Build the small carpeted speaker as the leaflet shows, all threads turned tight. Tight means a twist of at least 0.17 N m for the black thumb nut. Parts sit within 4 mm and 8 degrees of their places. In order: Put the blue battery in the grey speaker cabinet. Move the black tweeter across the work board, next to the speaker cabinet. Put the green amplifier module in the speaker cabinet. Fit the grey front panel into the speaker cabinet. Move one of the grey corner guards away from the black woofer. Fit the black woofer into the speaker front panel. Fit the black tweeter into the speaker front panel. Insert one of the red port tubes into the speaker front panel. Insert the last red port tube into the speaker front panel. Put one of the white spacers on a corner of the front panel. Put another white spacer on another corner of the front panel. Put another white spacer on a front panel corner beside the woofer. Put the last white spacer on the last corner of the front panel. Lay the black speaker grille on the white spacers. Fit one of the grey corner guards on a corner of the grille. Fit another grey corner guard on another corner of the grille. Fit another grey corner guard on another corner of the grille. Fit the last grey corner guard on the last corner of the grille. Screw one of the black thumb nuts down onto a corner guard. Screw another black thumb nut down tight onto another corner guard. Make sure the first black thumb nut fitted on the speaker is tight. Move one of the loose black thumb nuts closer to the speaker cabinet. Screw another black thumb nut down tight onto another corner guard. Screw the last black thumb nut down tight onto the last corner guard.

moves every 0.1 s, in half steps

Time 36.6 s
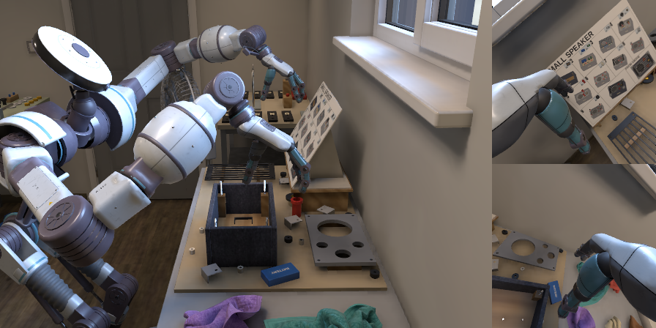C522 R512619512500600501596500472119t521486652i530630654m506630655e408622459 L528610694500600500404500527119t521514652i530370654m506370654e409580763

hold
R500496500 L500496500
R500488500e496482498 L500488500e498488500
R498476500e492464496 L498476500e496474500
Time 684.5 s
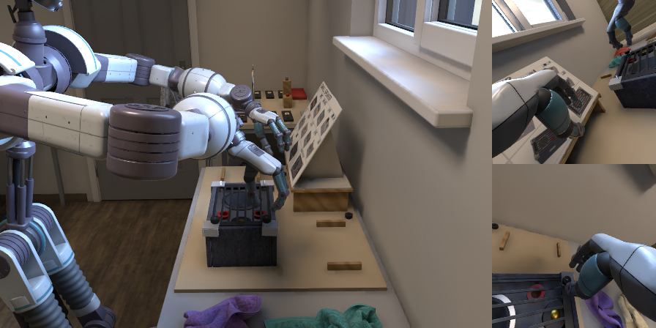C522 R507639525504600498587496451037t521530653i533587654m509587654e455564429 L520642635532588465442547566058t522482653i534403655m509403655e388584712

hold
hold
R488502499500484500500t500503500i500497500m500497500
R473504500500464500500t501505499i500499500m500498499
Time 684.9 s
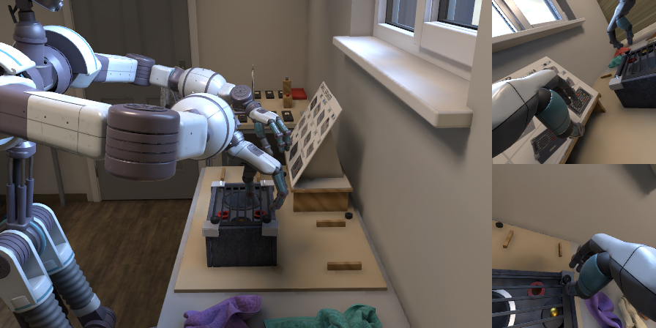C522 R506639525503600498591496458034t521531653i533585654m509585654e454564427 L521642636532588465442547566058t522482653i534403655m509403655e388584712

R466504498500448500500t500502500m500499500e460488445
R464502497502438500500t500502500i500499500m500499500e452484437
R466502498502434500500t500507499i500496500m500497500e445486433
R467506498502432500500t500501500i501500500m501500500e442492434
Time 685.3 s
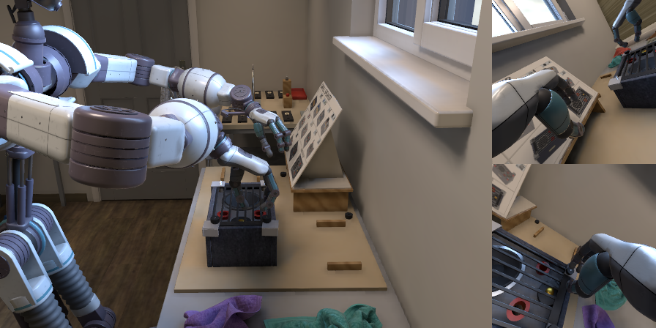C522 R498640524504600499600496501026t521536653i533583654m509583654e445562415 L520642635532588465442547566058t522482653i534403655m509403655e388584712

R471502499502430500500t500498500i501500500m501500500e443488438
R473504500502430500500i500501500m500501500e446488445
R473504500501430502500e452484453
R474502498501432502500e458476463
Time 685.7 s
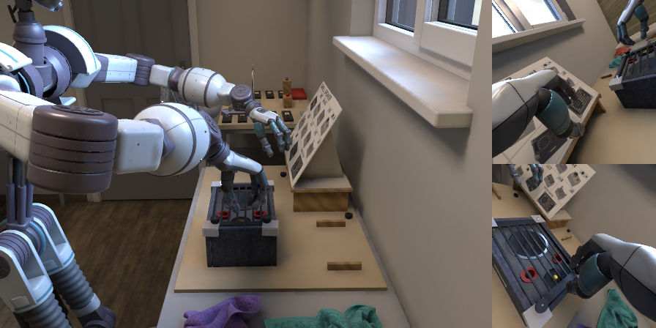C522 R493640525504600501586497550031t521533653i534584654m509584654e435558405 L521641635532588465442547566058t522482653i534403655m509403655e388584712

R474506498501432502500t500499500e468470471
R476504498502432500500e479462485
R478502499501438502500e491452496
R482502500501444502500e500448506
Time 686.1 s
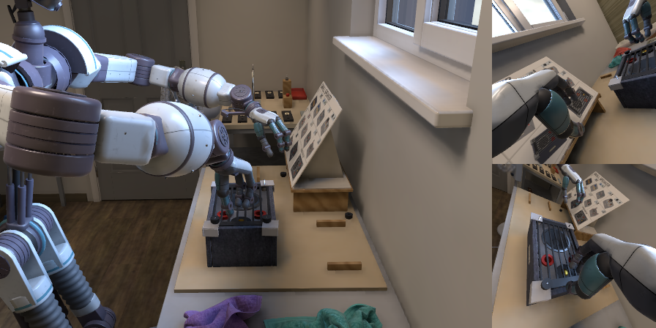C522 R487641524503600502555497584031t521532653i534584654m509584654e430551401 L521642635532588465442547566058t522482653i534403655m509403655e388584712

R484500500501448502500e506460510
R484502500501452502500e503498503
R482504500501452502500e500542494
R480504499501446502500e498574491
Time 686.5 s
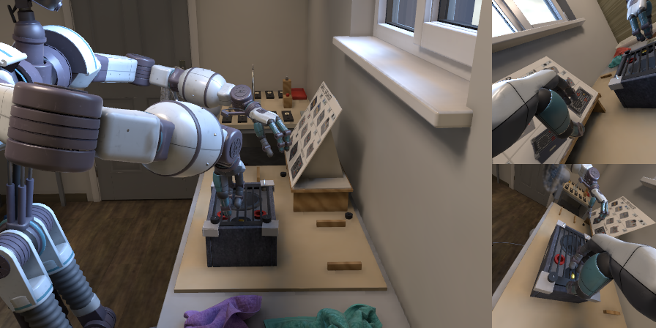C522 R483641525502600503521496598031t521532653i534584654m509584654e431550402 L521642636532588465442547566058t522482653i534403655m509403655e388584712

R474504498500438502500e502580499
R469504499500436502500e512558509
R468504502500436502500e522532518
R468506502500444502500e524520520
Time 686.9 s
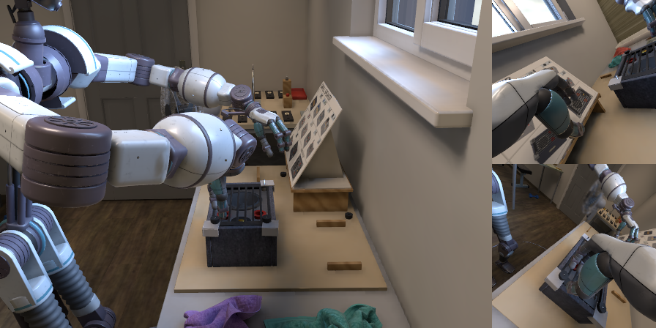C522 R477642524500600504476497597031t521532653i534584654m509584654e433562403 L520642635531588465442547566058t522482653i534403655m509403655e388584712

R475502502500458502500e518512517
R481502501500474502500
R490502500500486502500
R497502497
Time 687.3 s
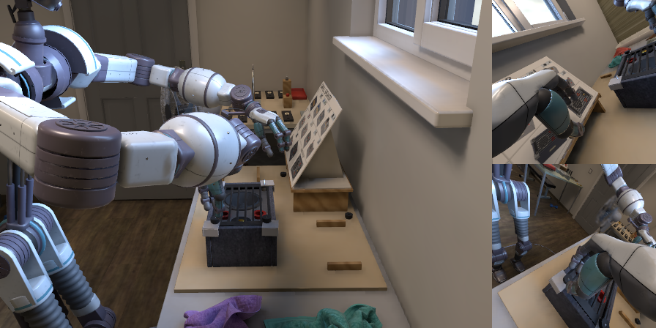C522 R474642524499600504459496591031t521532653i534584654m509584654e435564405 L520642635532588465442547566058t522482653i534403655m509403655e388584712

hold
hold
R500500502
hold
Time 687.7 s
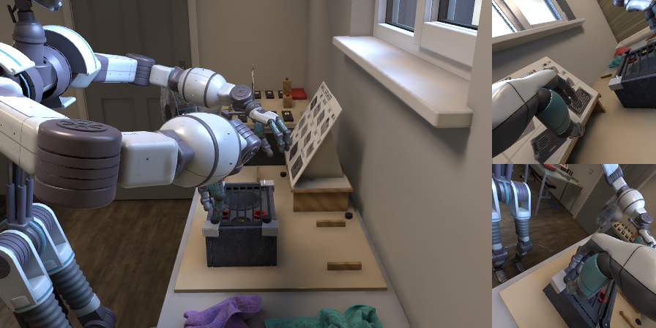C522 R473643524499600503459496591031t521532653i534584654m509584654e435564405 L521642635532588465442547566058t522482653i534403655m509403655e388584712

hold
R500512498
R499524498
R499530498
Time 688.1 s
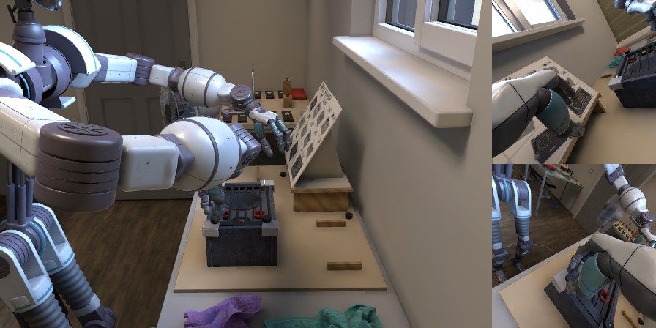C522 R473646524498600503459496591031t521532653i534584654m509584654e435565406 L520642635532588465442547566058t522482653i534403655m509403655e388584712

R500524498498498500500
R500514500
R500506500500500500500
hold
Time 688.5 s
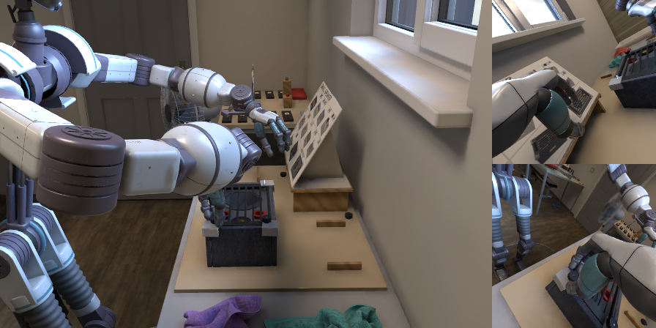C522 R474648524499600503459497591031t521532653i534584654m509584654e436567406 L521642636532588465442547566058t522482653i534403655m509403655e388584712

R498500500
Rt500501500i500499500m500499500
Rt500504500i500496500m500496500
R502500500i500496500
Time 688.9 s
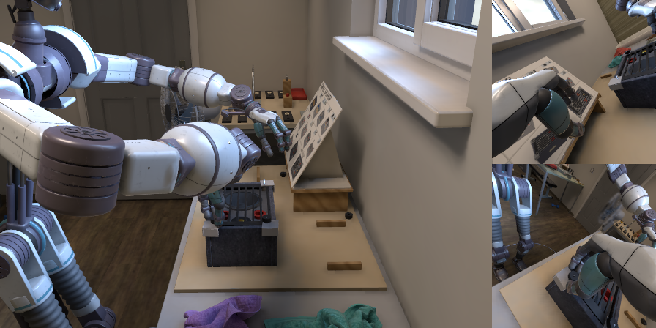C522 R473648524499600503459497591027t521534653i534582654m509581654e436567406 L521642635532588465442547566058t522482653i534403655m509403655e388584712

R502500500500502500500t500504500i500496500m500496500
R500500498t500504500i500495500m500496500
R500500498500504500500m500496500e497492497
R500500498500506500500t500503500i500495500m500496500
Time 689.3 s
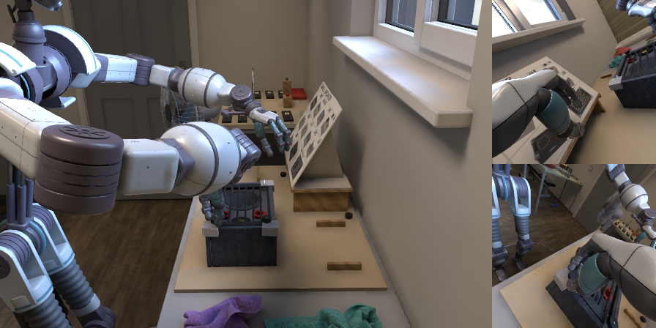C522 R474648524499600503461497592019t521538653i534577655m509577654e435567406 L521642635532588465442547566058t522482653i534403655m509403655e388584712

R500500500500506500500t500504500i499500500m500496500
R500502500500508500500t501500500i500499500m500499500
R500500498500526500500t502515495i499492497m500494497
R500502498500544500500t504530488i498484494m499487493
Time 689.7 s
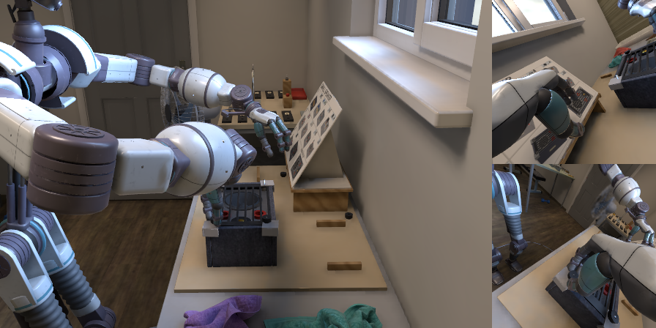C522 R474649524499600503474497597015t521540653i534576654m509575654e434566404 L521642636532588465442547566058t522482653i534403655m509403655e388584712

R499500498500554498500t504532488i497484494m499486493e468478471
R498500500500556498500t506534486i497483493m498484492
R500498500502550499500t509537484i496481493m498481491
R500498500502542499500t511538483i496481493m499480491
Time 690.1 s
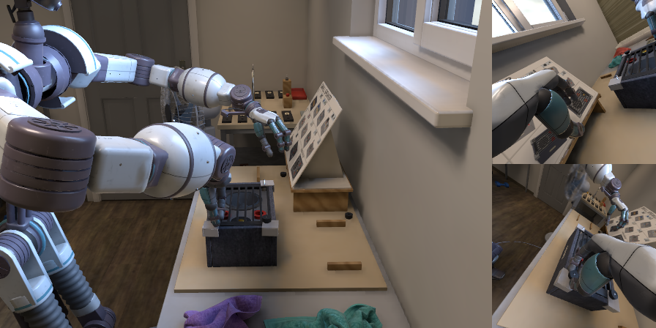C522 R473649523500600503511497599011t516543652i534574654m507573653e428562399 L520642635532588465442547566058t522482653i534403655m509403655e388584712

R500498502500532498500i496481492m500483492e488484491
R500498502500526500500t512537483i496480492
R500498502500516500500
hold
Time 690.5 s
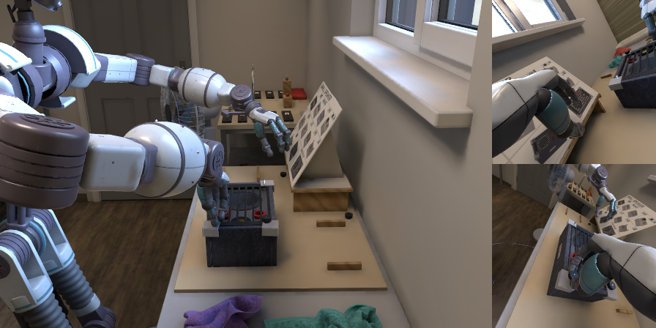C522 R473649523501600503526497596010t515543652i534573654m508573653e426560397 L521642635532588465442547566058t522482653i534403655m509403655e388584712

Rt514538482
hold
R502498500500502500500
Rt515538483
hold
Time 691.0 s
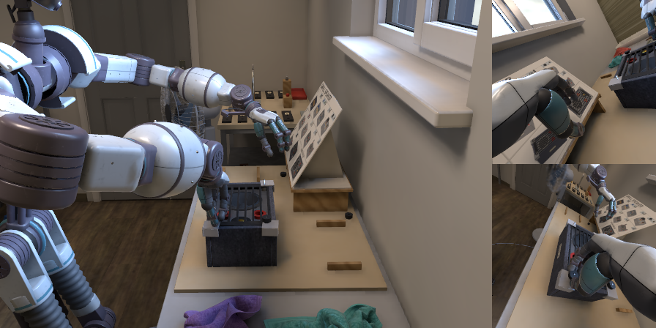C522 R473649523501600503527496596010t516543652i534573654m508573653e425560397 L520642635532588465442547566058t522482653i534403655m509403655e388584712

hold
R501498502500510500500t516538482i496480492
R501498502500520500500
R501498502498526500500
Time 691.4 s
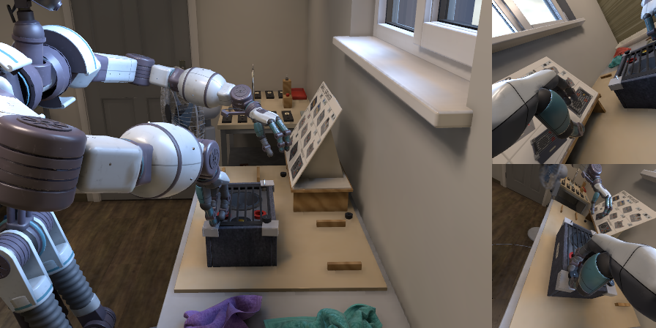C522 R473649523501600503535497593010t518543652i535572654m508574653e425560397 L521642635532588465442547566058t522482653i534403655m509403655e388584712

R500498502498528500500
R502498500500530498500
R502498500500534498500e493518494
R502498500500538498500
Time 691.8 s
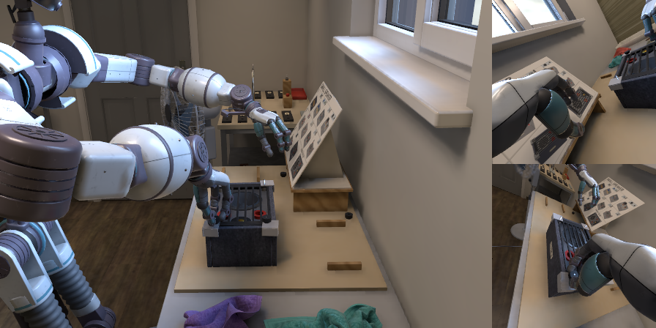C522 R473649524502600503555497584010t517543652i535571654m508574654e423563395 L520642635532588465442547566058t522482653i534403655m509403655e388584712

R502498500500542500500
R502498500500542500500t516538482m500481490
R502498500498538500500
R504498501498526500500
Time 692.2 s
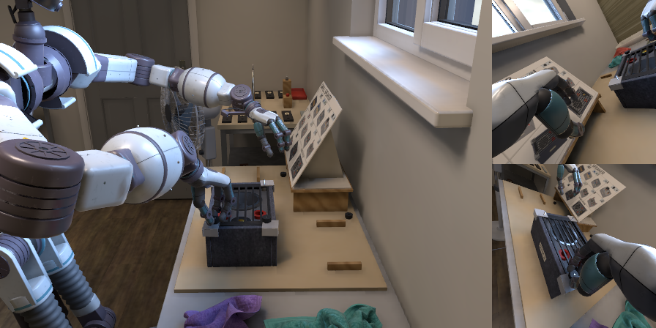C522 R473649524502600502575497566010t517543651i535571653m509576654e423569395 L520642635532588465442547566058t522482653i534403655m509403655e388584712

R504498501500514500500
Rt518538482
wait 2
Rt510520493i497491496m499489495
Rt499500500i500499500m500499500
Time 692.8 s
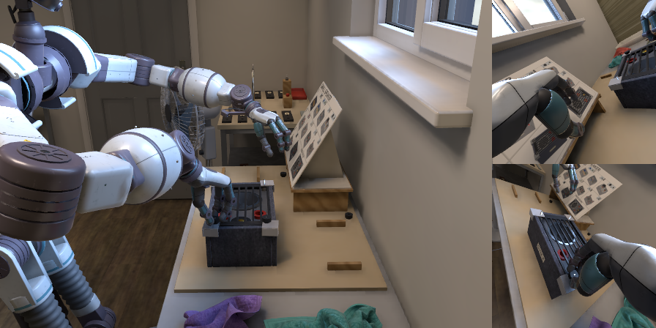C522 R473649524502600502577497564010t516543652i536571653m509576654e423570396 L520642635532588465442547566058t522482653i534403655m509403655e388584712

Rt500499500i500501500m500501500
hold
Rt502501500i500501500m500501500
Rt501501500i500501500m500501500
Rt502497500i500505500m500505500
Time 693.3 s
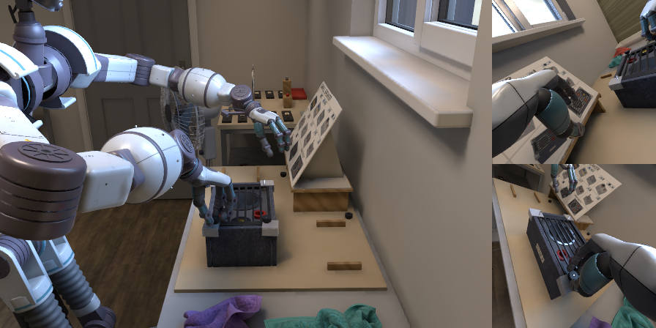C522 R473648524502600502577497563016t515539652i536573654m509577654e423570396 L521642635532588465442547566058t522482653i534403655m509403655e388584712

Rt504492500i499511500m500508500
Rt506488500i499515500m500509500
Rt504492501i498510501
Rt502497501i498503501m500502501
